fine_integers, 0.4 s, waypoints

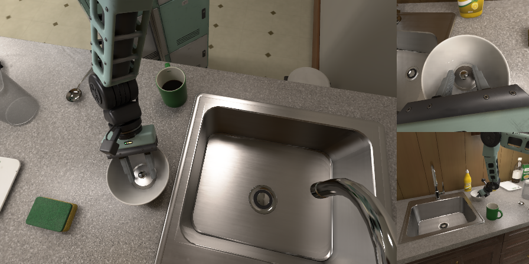R 729 -382 208, 61 -26 -75, -39 -92 0, 42. Camera 897 -307 753, -32 18 -93, 55 84 -3
72906,-38233,20763,27549,-5527,10492,4172

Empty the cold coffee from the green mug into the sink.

72884,-38243,22491,27538,-5516,10517,4172
